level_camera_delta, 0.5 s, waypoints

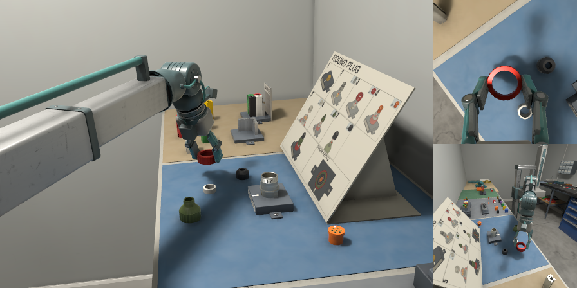R -48 402 977, 17 92 35, 90 0 -44, 51. Camera 1348, -2 36 93, 100 6 0

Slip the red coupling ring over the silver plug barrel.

R620464366500520500494
